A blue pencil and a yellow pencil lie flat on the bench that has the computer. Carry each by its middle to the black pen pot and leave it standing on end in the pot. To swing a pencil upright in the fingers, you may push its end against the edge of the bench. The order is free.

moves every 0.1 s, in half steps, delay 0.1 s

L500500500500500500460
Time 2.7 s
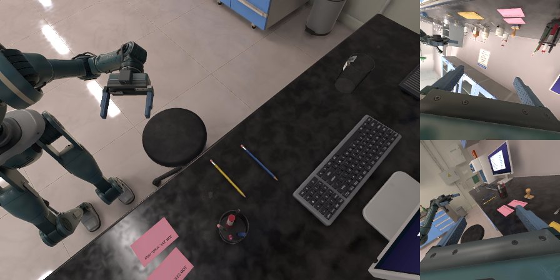C563 R375635245593515532529519406110e261668235 L440635337500508400600503500110e379668415

L516504499500500500460
L543510500500500500460
L573516498504494501460
L597522498511486504460
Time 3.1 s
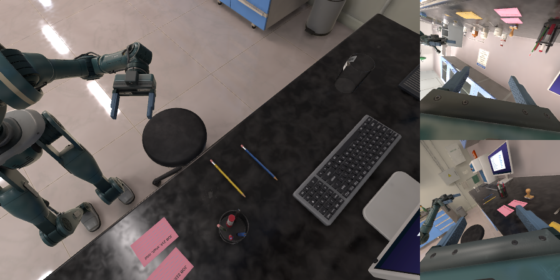C563 R375635245594515532529519406110e261668235 L448637337501509400600503502079e385667415

L613528497518480507460
L624536499524474508462
L630540499526470507500
L632542499526470507500
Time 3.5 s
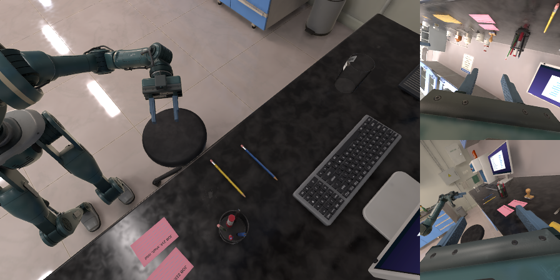C563 R375635245594515532529519406110e261668235 L473644337517524404598507519043e399658416

L630544499526470507500
L630546499526468507500
L628548498526468507500
L628552496526470509500
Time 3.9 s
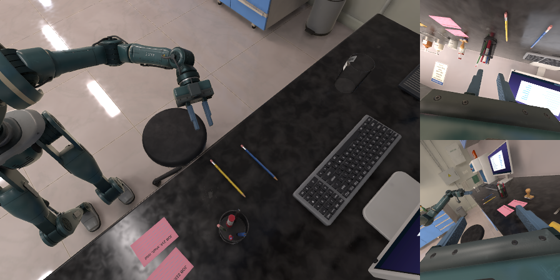C563 R375635245594515532529519406110e261668235 L497652337532540414592507538032e411649415

L605546496522474508500e571414476
L575536498517480505500e548426483
L553530498513484502500e533452481
L546528495511488502500e530470474
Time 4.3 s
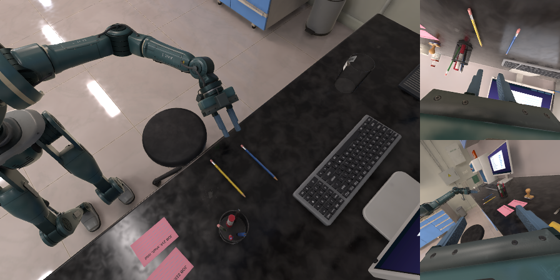C563 R375635245594515532529519406110e261668235 L516661336543553427585504553032e425633411

L546528497509488502500e529490468
L548536497511486502500e526522456
L547554489513486504500e523550441
L545560481511486504500
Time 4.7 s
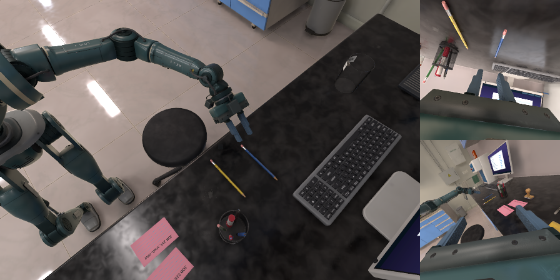C563 R375635245594515532529519406110e261668235 L527670335548560437579501561032e432635400

L535556481507490503500
L522544486
L509524492
L502508498502500500500
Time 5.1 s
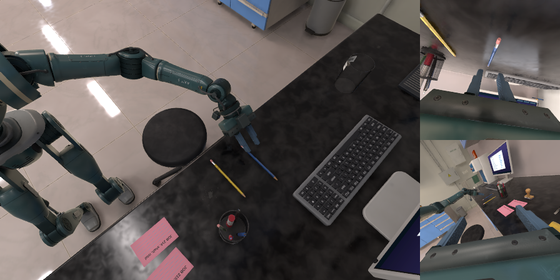C563 R375635245594515532529519406110e261668235 L532679332550563440576501565032e434641392

hold
hold
L515522483
L530542466500498500500
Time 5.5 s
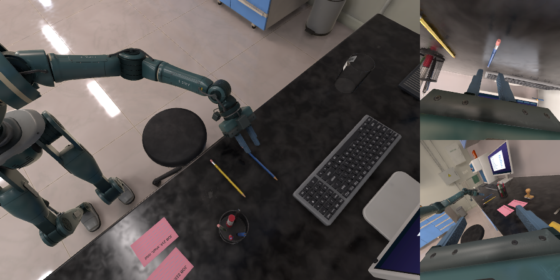C563 R375635245594515532529519406110e261668235 L533680332550563441576500565032e435641391

L527552462
L520548476
L508540490
L503530495
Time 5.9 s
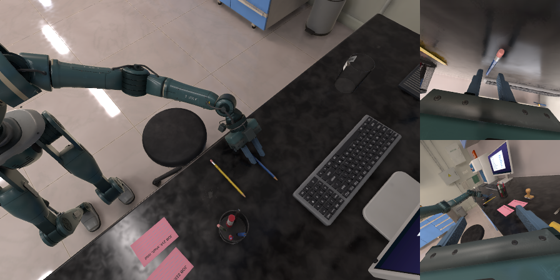C563 R375635245593515532529519406110e261668235 L538691325550563441576500565032e438645376

L500516500
hold
hold
L500508500500500502469
L500504500
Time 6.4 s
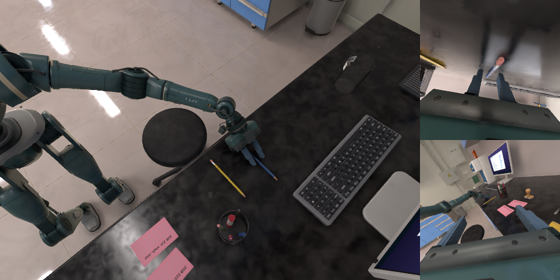C563 R374635245594514532529519406110e261668235 L538691325551563441576500565032e438646375

L500502500
hold
hold
L498498498
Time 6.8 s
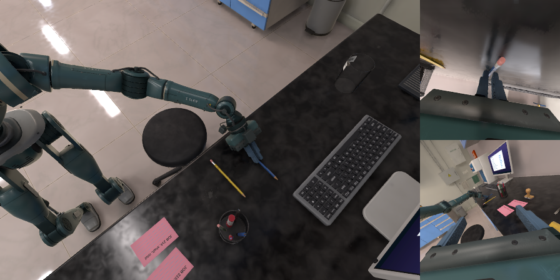C563 R375635245593515532529519406110e261668235 L538691326551563441576500565007e438646375

L498476498502502500500
L498448498506506497500
L491430498512516490500
L480426494521528484500
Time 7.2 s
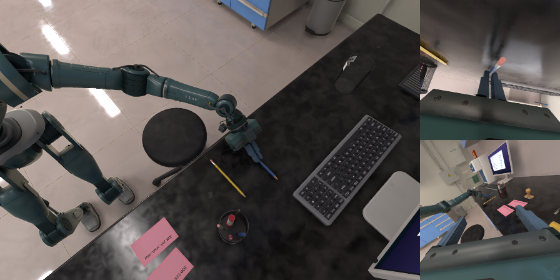C563 R375635245593515532529519406110e261668235 L538686325550564441577498564006e438644378

L474428491529536480500
L469428488531540480500
L466430484533542479500
L464432480533542479500
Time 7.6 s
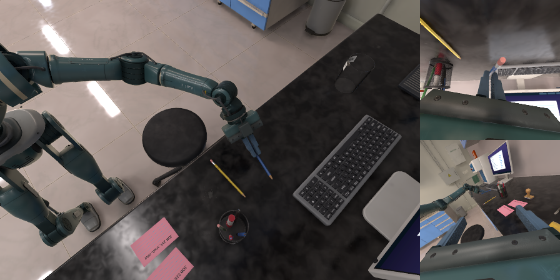C563 R375635245594515532529519406110e261668235 L532669323544569443589475538006e439635385

L463434479532542478500
L463436477532542478500
L462436473532542478500
L463438468533540479500
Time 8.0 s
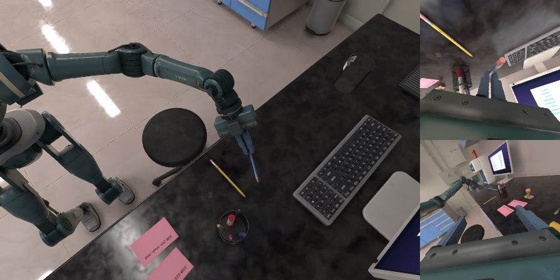C563 R375635245593515532529519406110e261668235 L524655318539576448589455501006e441630385

L463438466533540479500
L465440464531540480500
L466442460530542478500
L469444455532542478500
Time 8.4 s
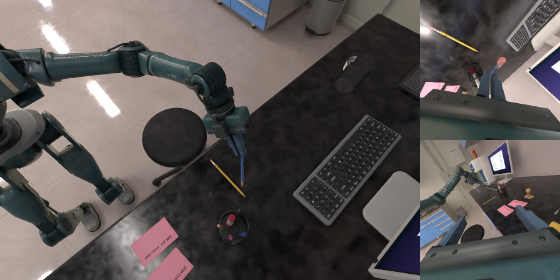C563 R375635245594515532529519406110e261668235 L518644312536581455579447469006e443626381

L472448450532540478500
L475452444532540478500
L482458438532540478500
L489464433532540478500
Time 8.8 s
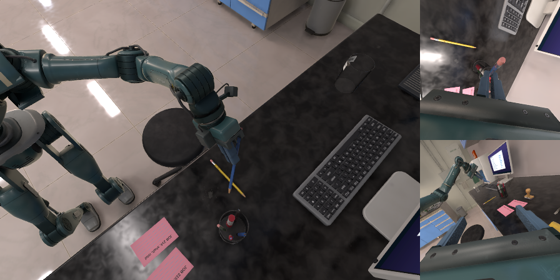C563 R375635245594515532529519406110e261668235 L511631300538586465552449432006e446620366

L498476427532540478500
L506488426532540478500
L515504430531540480500
L521516437529538480500
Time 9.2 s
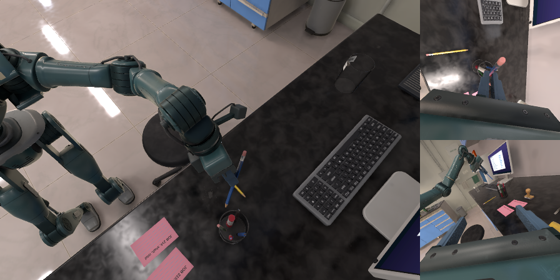C563 R375635245594515532529519406110e261668235 L511627287541587473525460412006e446615353

L521522451523532483500
L520522464519524484500
L511516482511514492500
L503506493
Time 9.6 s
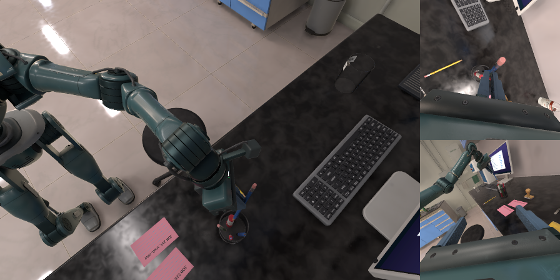C563 R375635245594515532529519406110e261668235 L516632275547586479498478403006e444611339

hold
hold
L508516488507510495500
L514534477516520487500
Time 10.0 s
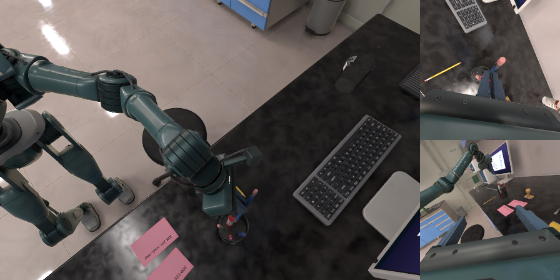C563 R375635245594515532529519406110e261668235 L516633275547586479494480402006e443611339

L517556472523528483500
L517568481525530483500
L511576492516522487500
L502574498507510495500
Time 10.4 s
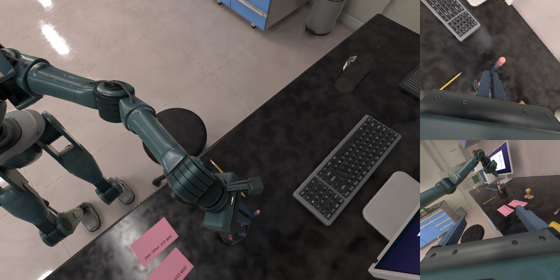C563 R375635245593515532529519406110e261668235 L519646270553583483474497403006e442616335

L498560500
L498540498500502500500
L498520500
hold
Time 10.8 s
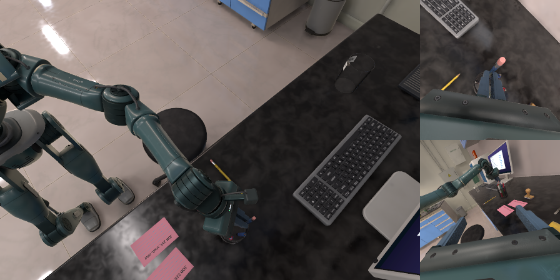C563 R375635245594515532529519406110e261668235 L519655270553583483472498404006e442620337

L500500500
hold
L500502500
L500510500
L500520500
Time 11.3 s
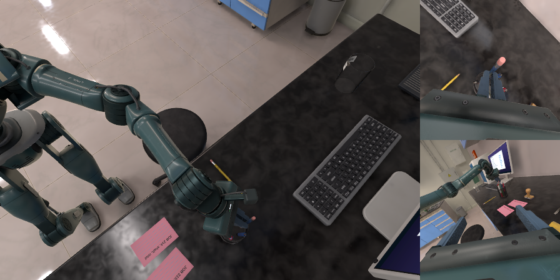C563 R375635245593515532529519406110e261668235 L519656270553583483472497404006e442621337

L500522498
L500518498e498512498
L500510500e499512496
hold
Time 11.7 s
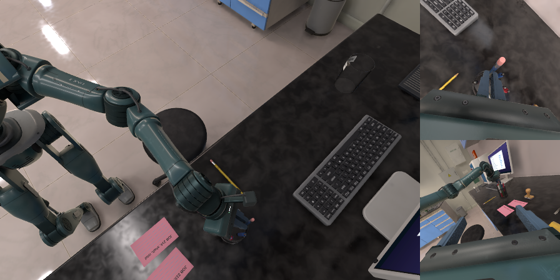C563 R375635245594515532529519406110e261668235 L519660270553583483472497404006e442623337

hold
hold
L500500498500500500510
L500500498500500500506
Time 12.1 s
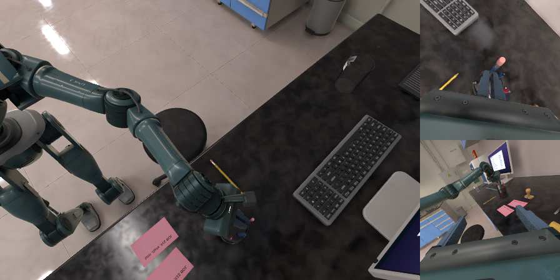C563 R375635245593515532529519406110e261668235 L519660270553583483472498404007e442624337

hold
hold
hold
hold
L485476507
